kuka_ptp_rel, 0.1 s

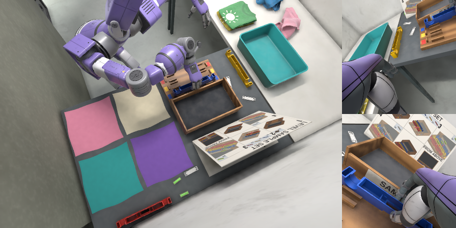R joints 144 0 -94 90 -114 103 -69, 560 85 57, 8 -3 -100, 90 -43 8, 19, tips 16 28 124, 22 62 125, 5 62 125, -12 61 122. L joints 5 66 81 133 90 -101 20, 347 404 107, 0 0 -100, -100 0 0, 96, tips 15 12 123, 21 -106 124, 4 -106 125, -13 -107 122. Torso joints 211. Base. Camera 717 -390 933, -16 27 -95, 79 61 4

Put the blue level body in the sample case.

R: PTP_REL {A1 -0.44, A2 0.37, A3 0.66, A4 -0.99, A5 0.95, A6 -0.46, A7 -0.91}
R: GRIP(4.0)
L: PTP_REL {A1 -0.02, A2 0.05, A3 -0.05, A4 -0.02, A5 -0.02, A6 0.04, A7 0.03}
